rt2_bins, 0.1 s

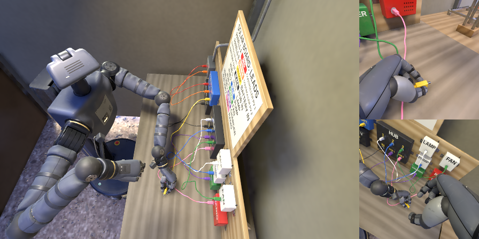R 386 -287 362, -7 25 -97, 96 26 0, 24, tips 15 20 125, 15 74 125, 7 43 74, -10 40 66, -21 39 60. L 503 -267 14, -13 -64 -75, -98 20 0, 1, tips 17 -35 125, 16 -60 126, 6 -43 75, -10 -40 66, -21 -39 60. Base. Camera 580 -525 1116, -7 56 -83, 98 19 5

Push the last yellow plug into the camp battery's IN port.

0 128 128 128 128 128 128 193 128 128 128 128 128 128 128 128 128 128 128 128 128 128 128 128 128 128 128 128 128 255 129 121 124 130 135 123 128 128 128 128 128 128 128 128 127 128 128 128
